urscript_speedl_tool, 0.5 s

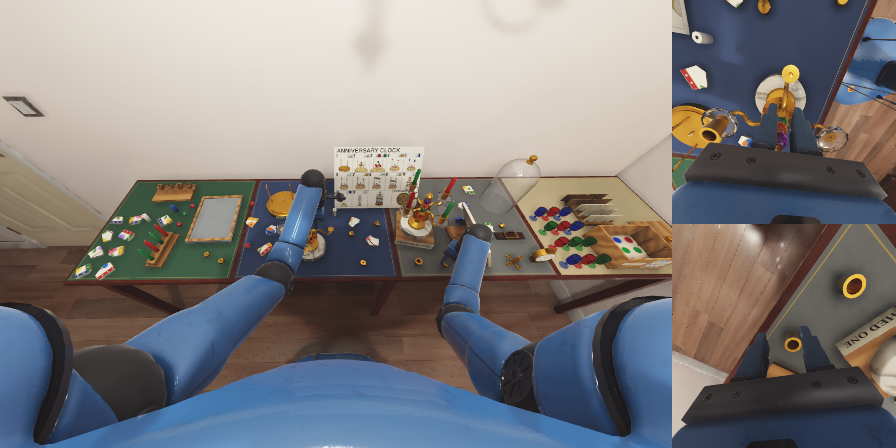R 455 829 388, -1 100 -1, -73 0 69, 45. L -70 710 511, 0 100 0, 1 0 -100, 21. Base. Head -1 54. Camera 1681, 0 81 58, 100 0 0

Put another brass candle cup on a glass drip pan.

speedl(in_tool([-0.053, 0.013, 0.016, 0.00, -0.01, 0.01]), a=5) # right
rq_move(133) # right
speedl(in_tool([0.002, 0.001, 0.000, 0.00, 0.00, 0.00]), a=5) # left
rq_move(198) # left
set_base([0.000, 0.000, 0.000])
set_head([0.00, 0.00])
